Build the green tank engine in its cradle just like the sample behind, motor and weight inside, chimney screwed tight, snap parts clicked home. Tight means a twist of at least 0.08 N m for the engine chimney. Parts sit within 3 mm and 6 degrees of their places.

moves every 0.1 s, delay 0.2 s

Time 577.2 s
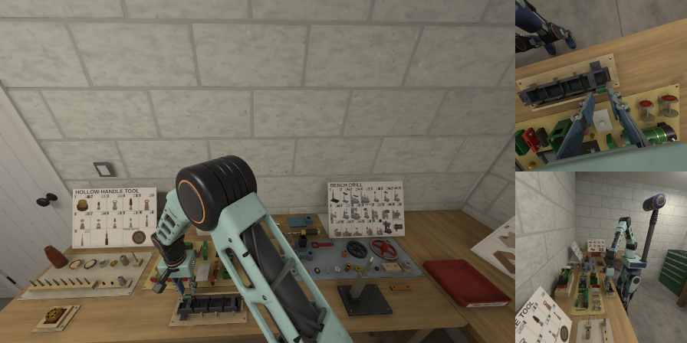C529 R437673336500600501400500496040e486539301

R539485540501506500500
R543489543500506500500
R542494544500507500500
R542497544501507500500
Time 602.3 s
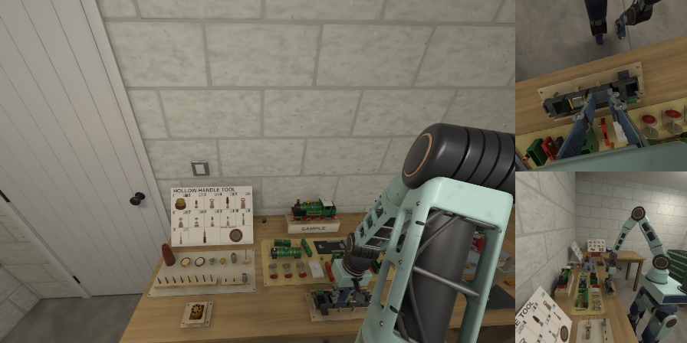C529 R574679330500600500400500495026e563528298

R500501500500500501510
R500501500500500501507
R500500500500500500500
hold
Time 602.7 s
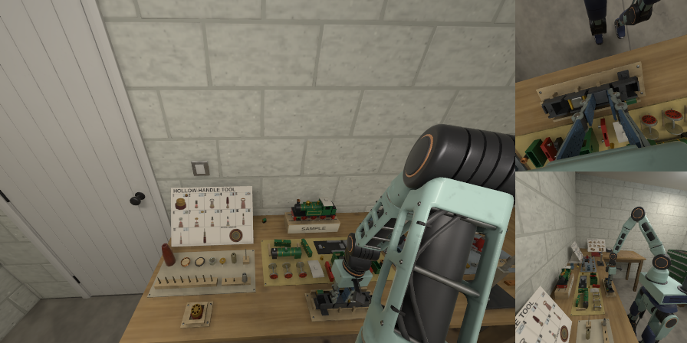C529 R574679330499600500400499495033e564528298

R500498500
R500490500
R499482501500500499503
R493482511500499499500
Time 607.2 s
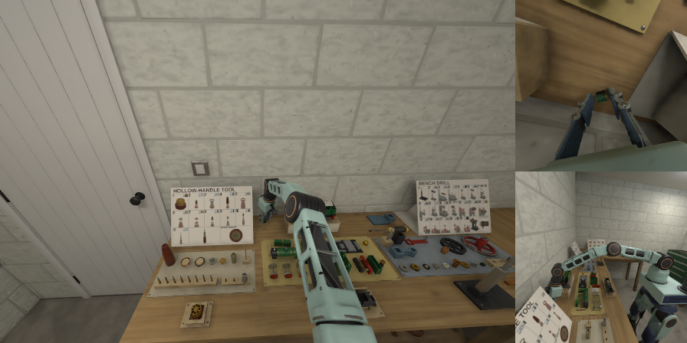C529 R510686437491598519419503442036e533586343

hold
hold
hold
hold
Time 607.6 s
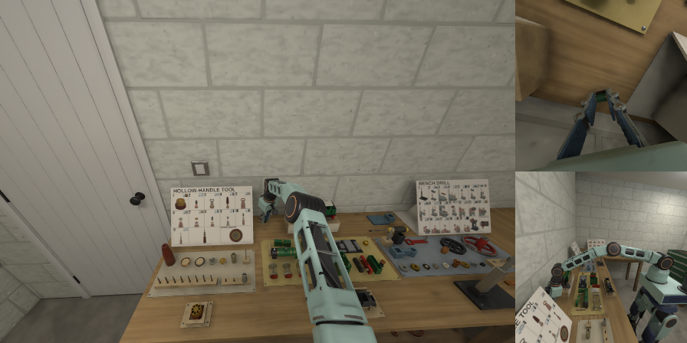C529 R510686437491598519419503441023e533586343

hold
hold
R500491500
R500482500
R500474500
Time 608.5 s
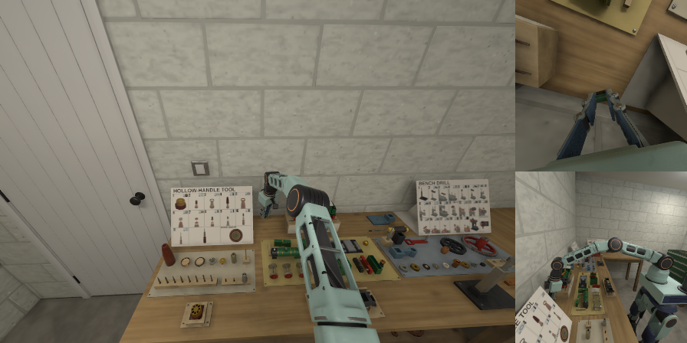C529 R510675434491598519419504441023e535574340

R503486444
R503490440
R502491438
R502492437
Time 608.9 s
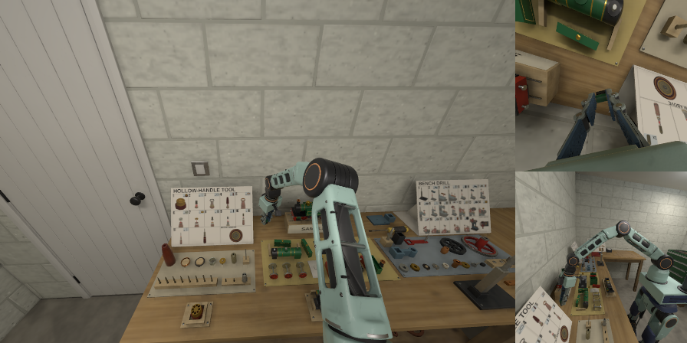C529 R512668407491597520419504442023e540549328

R502494439
R502498440
R502503439
R502508444
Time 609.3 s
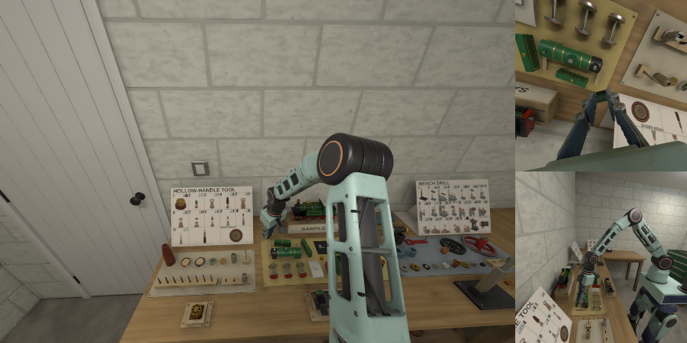C529 R513666380491598520419504442023e540533313

R501510453
R501510467
R501508481
R500506491
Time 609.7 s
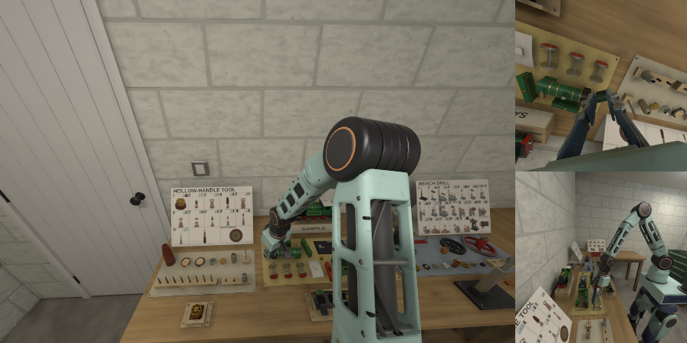C529 R513669363491598520419504442023e538526306

hold
hold
hold
hold
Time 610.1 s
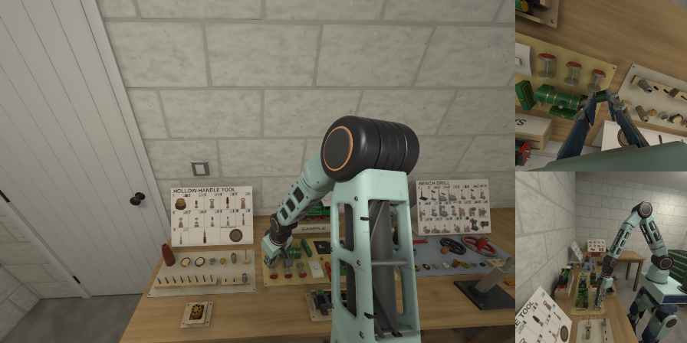C529 R513670361491598519419504441023e537526306

B499498500
B498493500
B496487500
B493481501
B491476501
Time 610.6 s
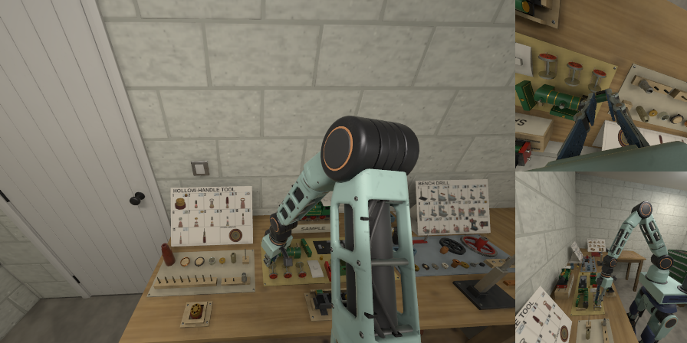C529 R513670361491598519419504441023e537526306

B490472501
B489469501
B488467501
B487465501
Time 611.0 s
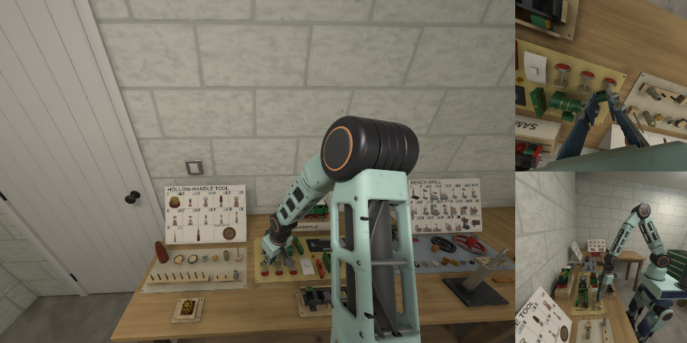C529 R513670361491598519419504441023e539526305

B488466501
B488466501
B488468501
B490472501
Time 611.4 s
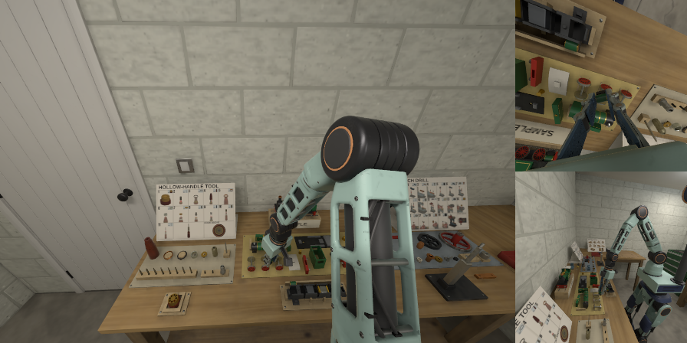C529 R513670361491598519419504441023e539526305

B491475501
B493479501
B494485501
B497491500
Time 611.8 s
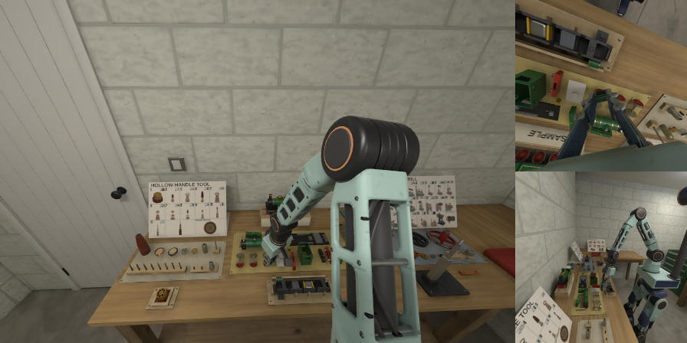C529 R513670361491598519419504441023e538526305

hold
hold
hold
hold
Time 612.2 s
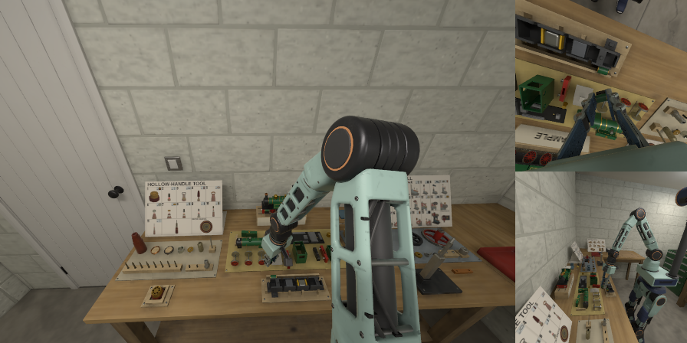C529 R513670361491598519419504441023e537526306

hold
R501494494500504500500
R501488485500509500500
R503488469500520500500
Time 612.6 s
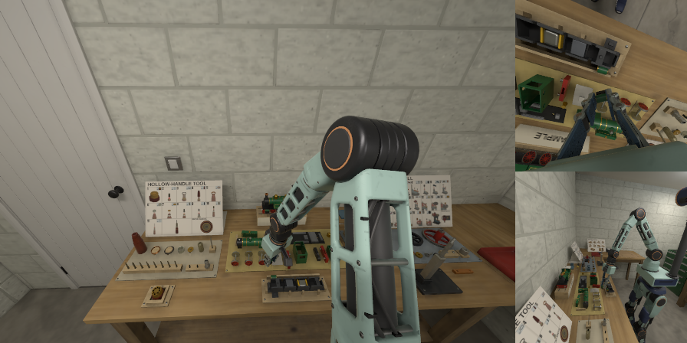C529 R513669359491598519418504443023e537525304

R505491456500530500500
R505498454500533500500
R504504460499529501500
R503509474499518500500
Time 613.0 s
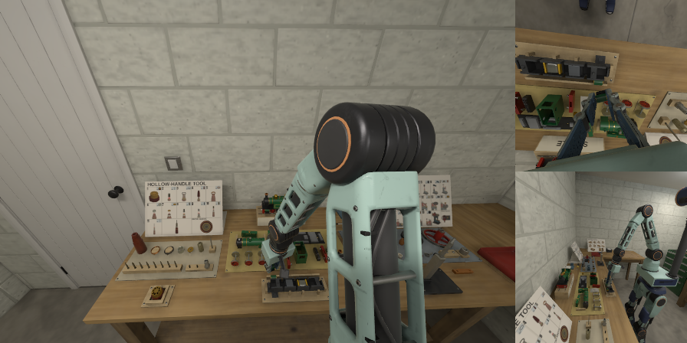C529 R515666346498598522404503473023e525518291

R502511486499509500500
R500509494
R500506499
R500504500
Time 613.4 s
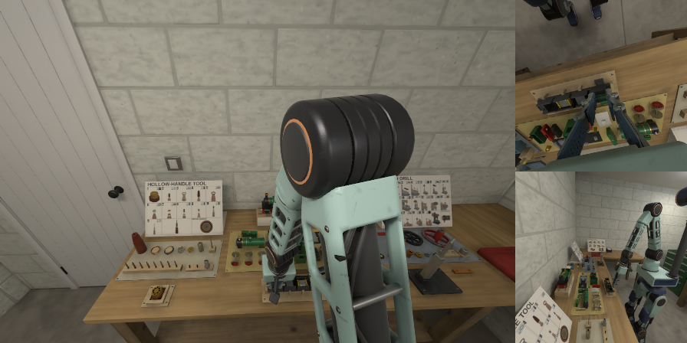C529 R516669336502598521400503497023e518519290

hold
R500501500
R500501500
hold
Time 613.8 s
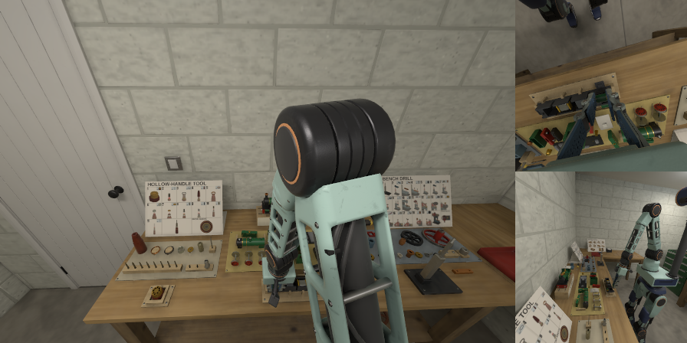C529 R516671336502598521400503497023e517520291

hold
hold
R500501499500501499500
R501502497
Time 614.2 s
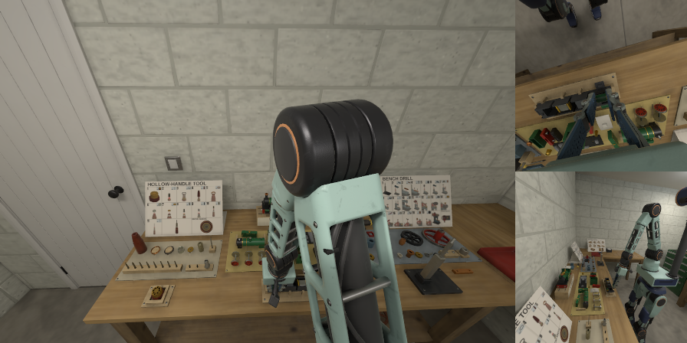C529 R516671336502598521400503497023e517520291

R501503497500501498500
R501504499
R500505500
R500505500
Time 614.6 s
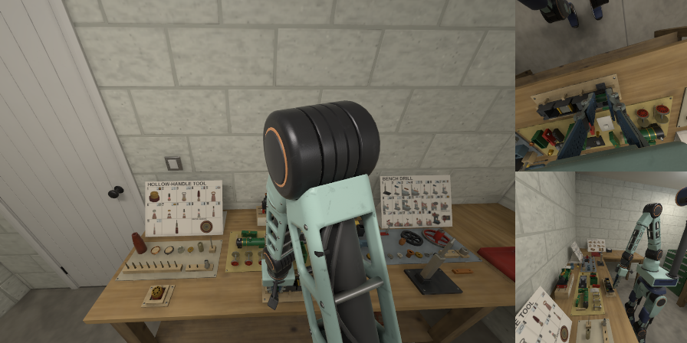C529 R517672335505598521400505498023e513521292

R500505500
R500505500
R500505500
R500504500
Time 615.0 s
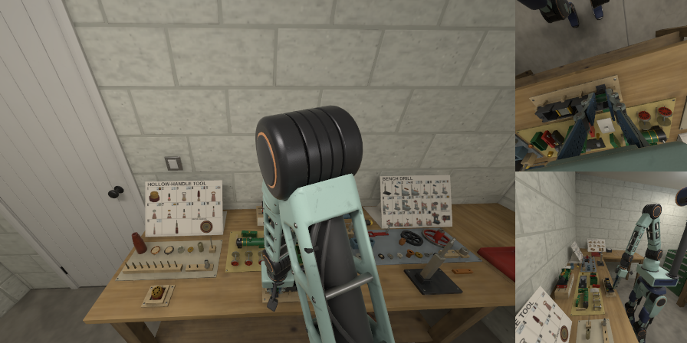C529 R517675335505598521400505498023e512522294

R500504500
R500505500
R500505500
R500505500
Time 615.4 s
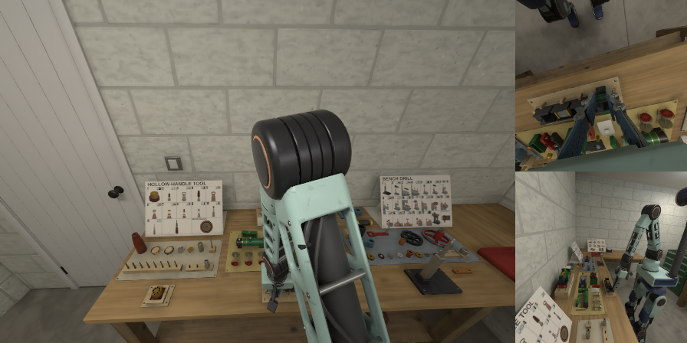C529 R517677335505598521400505498023e510524296

R500505500
R500505500
R500505500
R500505500
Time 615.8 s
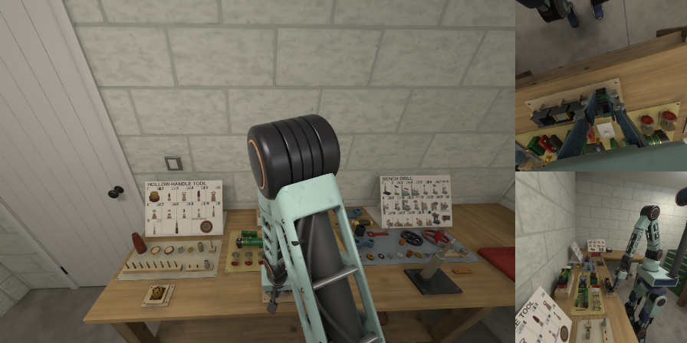C529 R517679335505598521400505498023e509525298

R500503500
hold
R500500500
hold
hold
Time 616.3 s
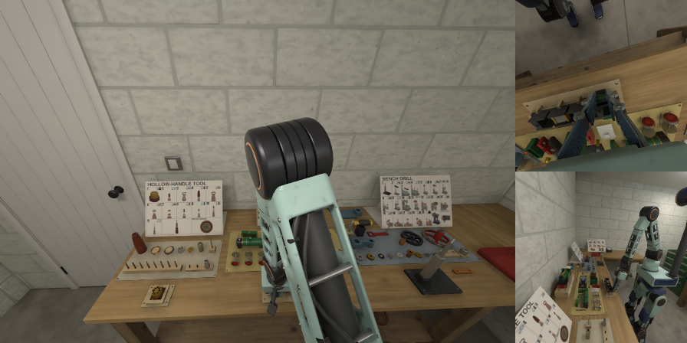C529 R517680335505598521400505498023e508526299

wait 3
R500500500500500500510
R500500500500500500507
hold
hold
R500495500
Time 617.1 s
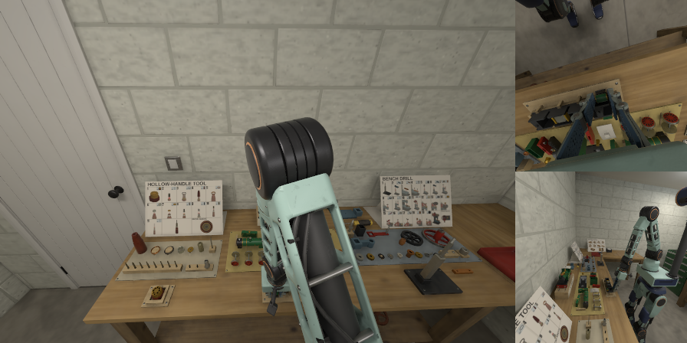C529 R517680335505598521400505498030e508526299

R500484500
R499479505499504501532
R497481513498512501500
R494486523497521501500
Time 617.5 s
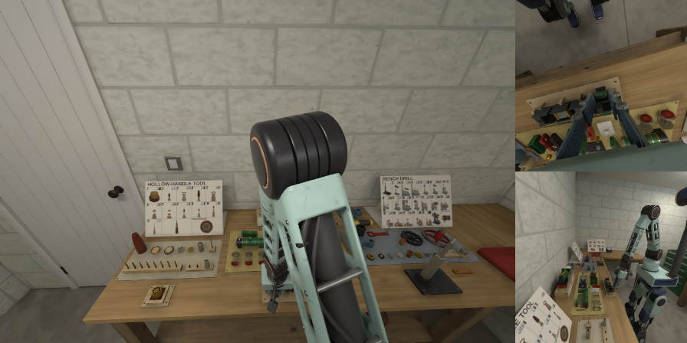C529 R516674336504598520400504501033e512522295

R491489530496531502500
R491493533496536503500
R491496534496537503500
R491499535496538504500
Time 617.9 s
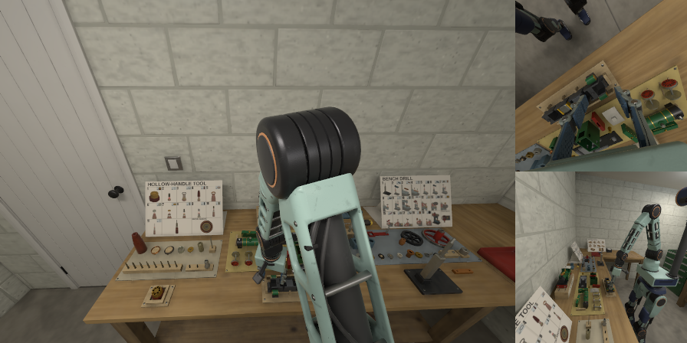C529 R513669347509599512409503542062e511523296

R490501534497538505500
R491502534499537505500
R491503534499537505500
R491505532500535505500
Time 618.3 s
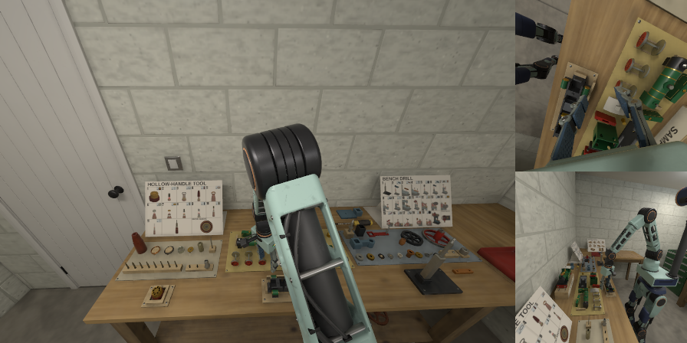C529 R509669363507600502448502585062e506531306

R492507529501531505500
R494507521501522504500
R496508514501512502500
R498508507501505501500
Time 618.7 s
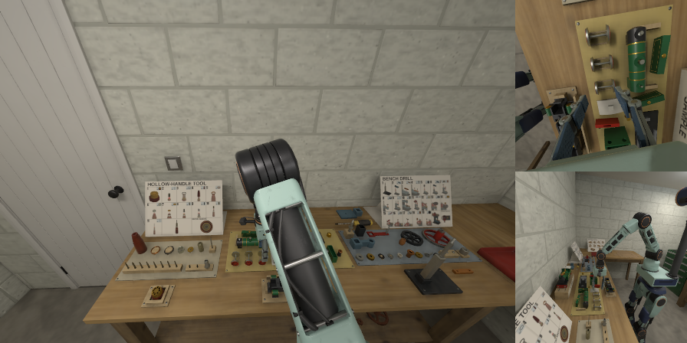C529 R505672375500600499492501600062e503539313

R499506503
R500504500
hold
R500501500
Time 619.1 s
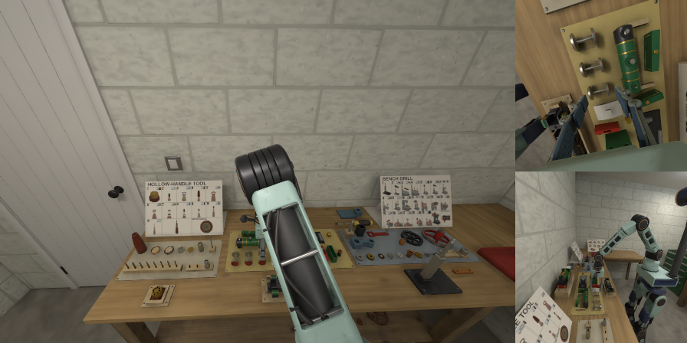C529 R504675377499600500496500600062e502542316

R500501500
R500501500
hold
hold
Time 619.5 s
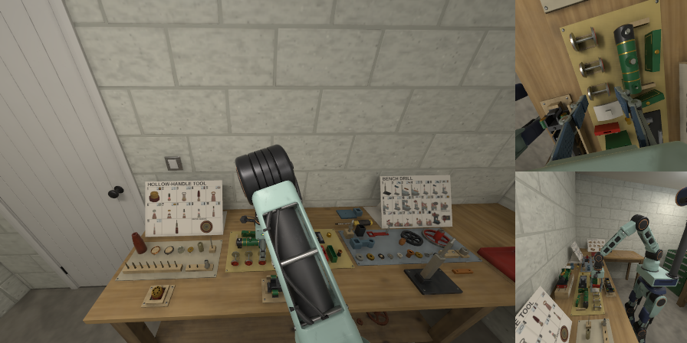C529 R504675377499600500496500600062e502542316

R501506498
R502513495500501499500
R502514496
R500511499
R500511500
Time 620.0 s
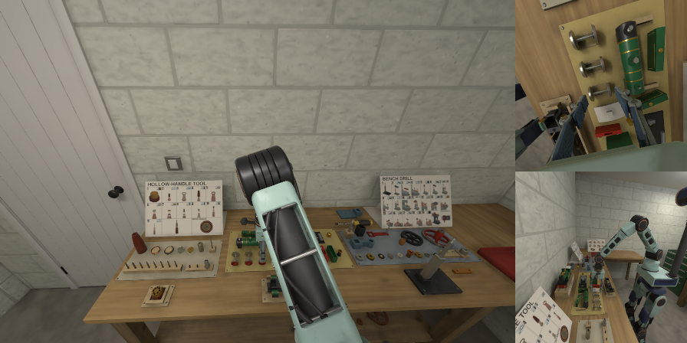C529 R505679375500600500497500600062e502543317

R500511500
R500507501
hold
hold
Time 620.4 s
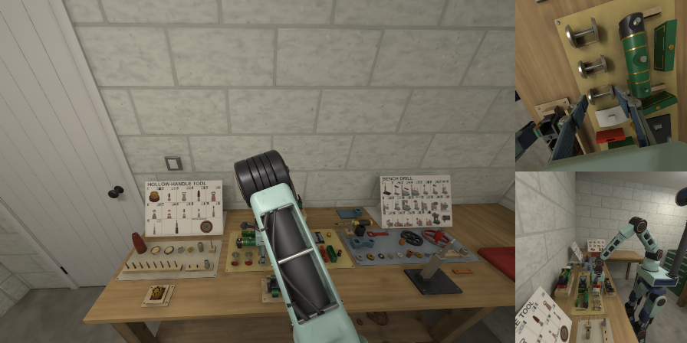C529 R505683375500600500497500600062e501546319

R500500499500500500476
hold
hold
hold
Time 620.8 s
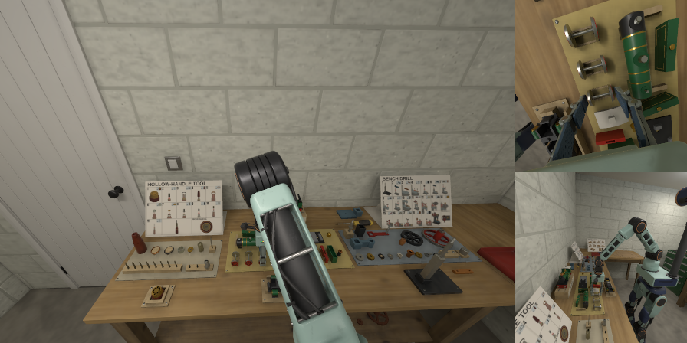C529 R505684375500600500497500600057e501546319

hold
hold
hold
hold
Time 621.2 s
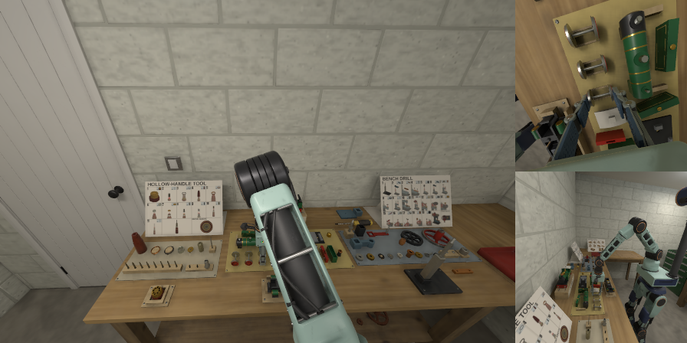C529 R505684375500600500497500600048e501546319

R500496500
R503489499
R516476490
R530465480
R536465476
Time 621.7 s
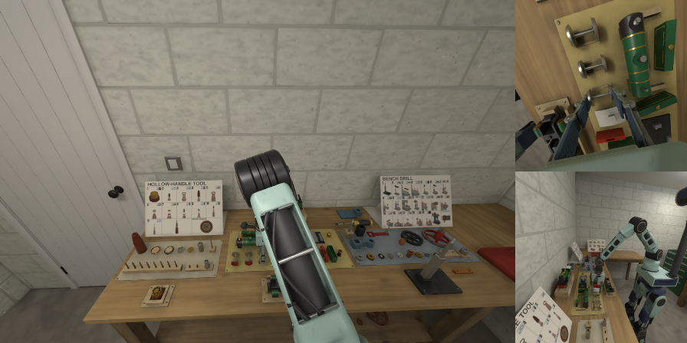C529 R506680374500600500497500600048e503541316

R536472476
R539484474
R545493471
R549499469
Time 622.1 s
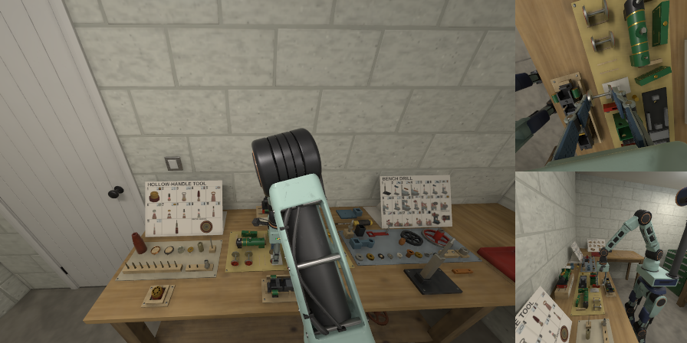C529 R522667364500600501497499600048e513529306

R549502468
R542504471499500499500
R534506477
R523508485
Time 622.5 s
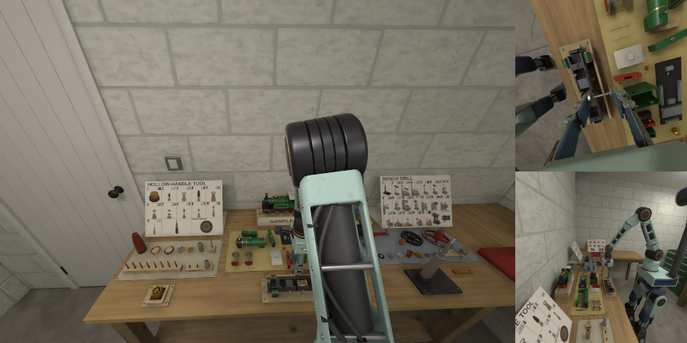C529 R542666351500600501497499600048e525524302

R512508492
R505507497
R501506499
R500504500
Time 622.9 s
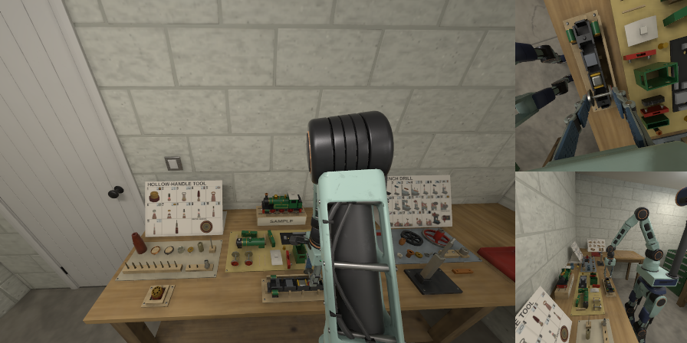C529 R551669345500600500497500600048e529525304

hold
R500501500
hold
hold
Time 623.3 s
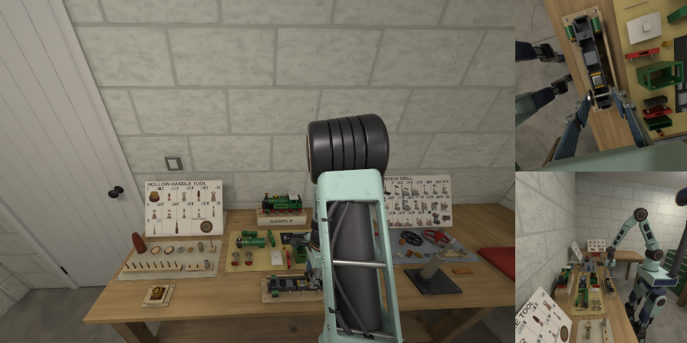C529 R551671345501600500497500600048e529526305

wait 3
R499501500501500501500
R498502500
R499503500
R500504500
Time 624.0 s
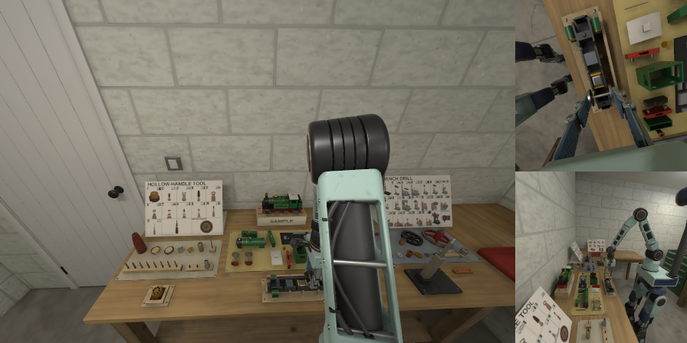C529 R551672345500600501497499600048e530526305

R500505500
R500505500
R500505500
R500504500
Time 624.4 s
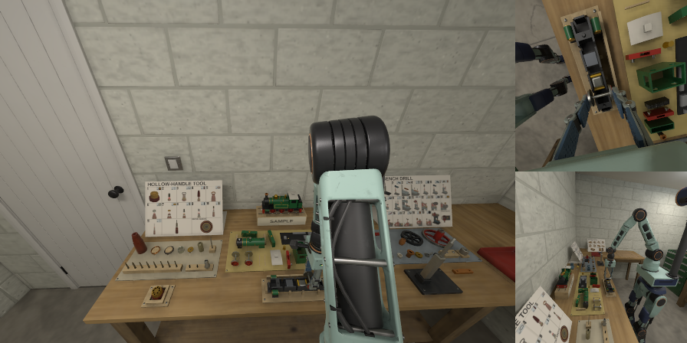C529 R551673345500600501497499600048e530527307

R500503500
R500503500
R500503500
R500503500
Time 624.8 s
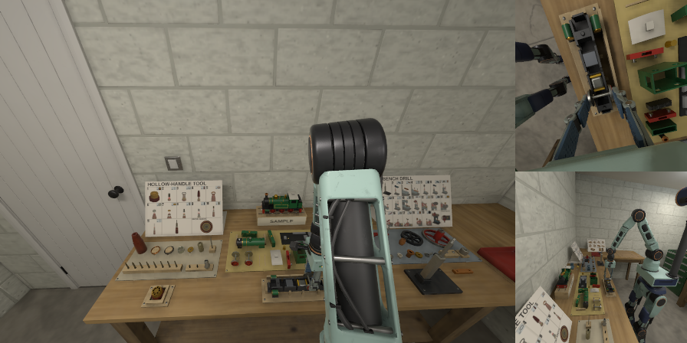C529 R551675345500600501497499600048e531528308

R500504500
R500505500
R500505500
R500505500
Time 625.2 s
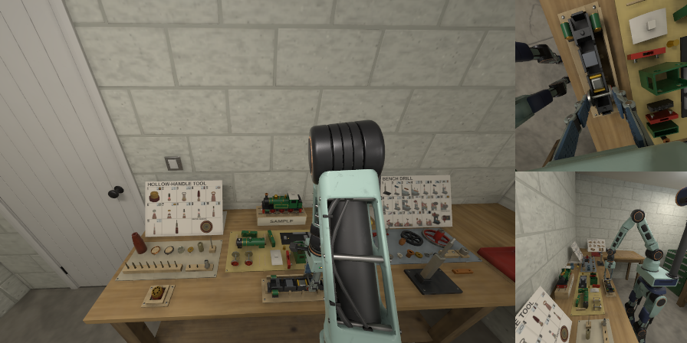C529 R551677345500600501497499600048e531529309

R500505500
R500505500
R500505500
R500505500
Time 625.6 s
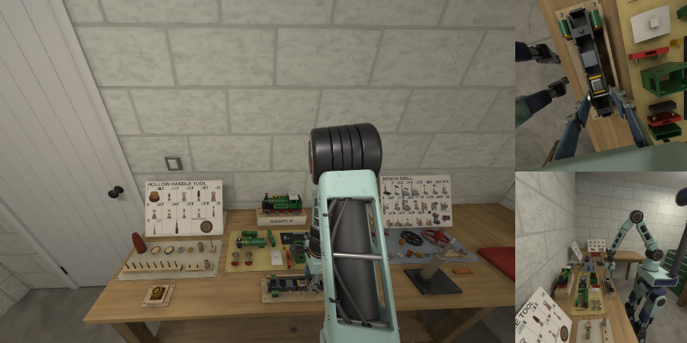C529 R551679345500600501497499600048e532530311

R500505500
R500504500
hold
R500500500
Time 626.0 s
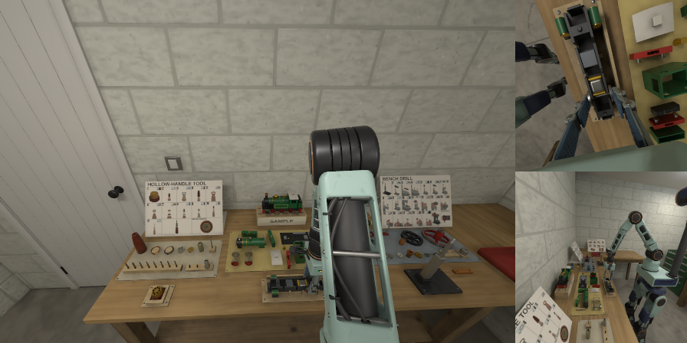C529 R551681345500600501497499600048e532532312

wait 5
R500500500500500500510
R500500500500500500507
hold
hold
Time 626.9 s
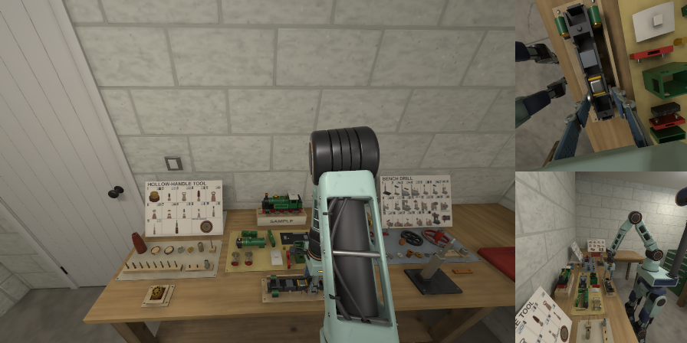C529 R551681345500600501497499600053e532531312

R500497500
R500485500
R498475500500500500506
R492478503
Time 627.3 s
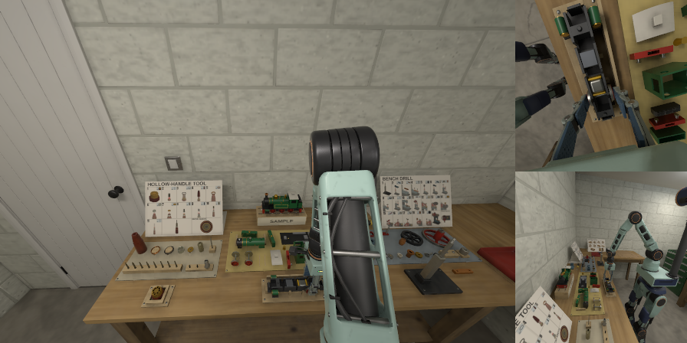C529 R551680345500600501497499600056e531530310

R484486508
R468491516
R454491522
R446493526
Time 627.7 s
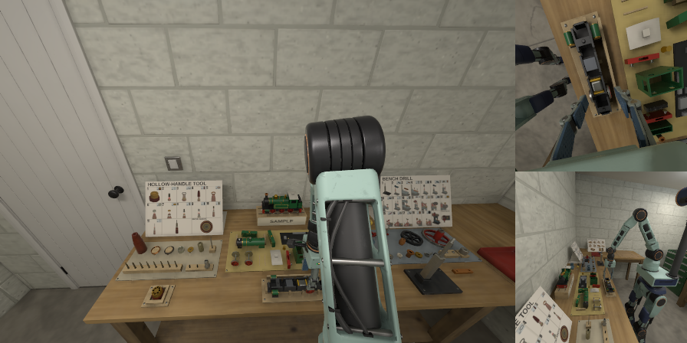C529 R545672347500600501497499600062e524526305

R446495527
R444498528
R445501526
R445504526
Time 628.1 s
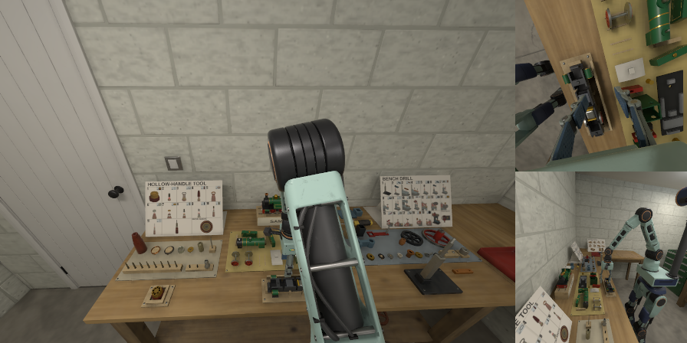C529 R522669359500600500497500600062e510530306

R447505526
R452507523500500501500
R463508517
R476508511
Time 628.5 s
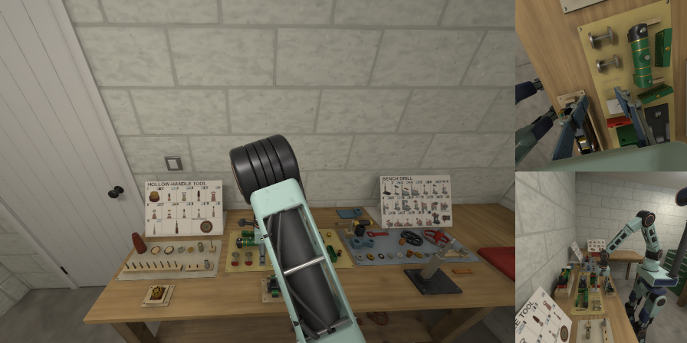C529 R499670370501600500497500600062e498538309

R486507507
R494506503
R499505501
R501503500
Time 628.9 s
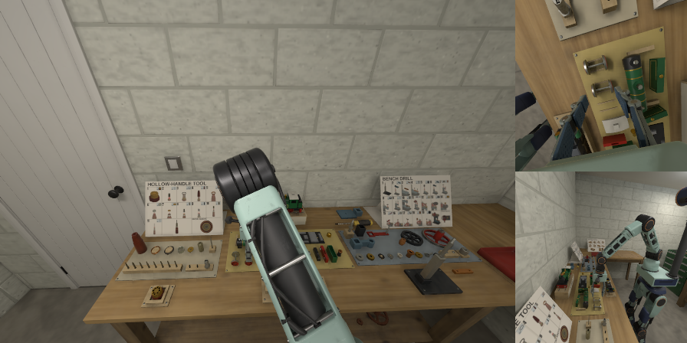C529 R489674374500600500497500600062e494543312

R501502500
hold
hold
hold
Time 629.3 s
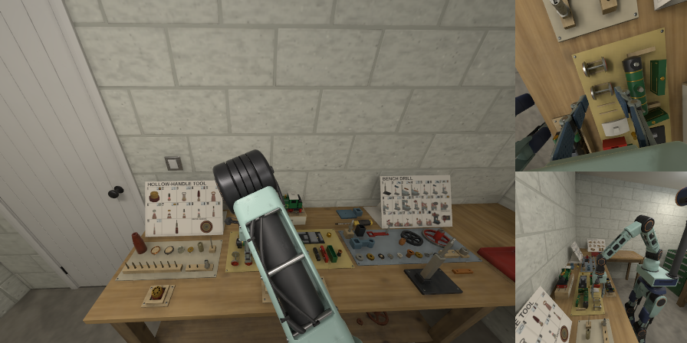C529 R489675375500600500497500600062e494543312

R501506501
R502511502500499500500
R501513502
R500511501
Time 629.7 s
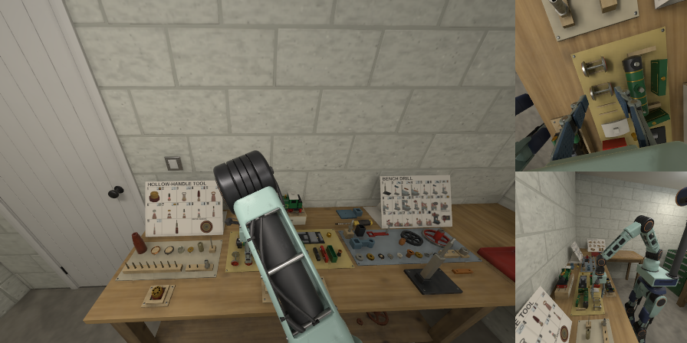C529 R490678375500600500496500600062e494545314

R500511500
R500511500
R500507500
hold
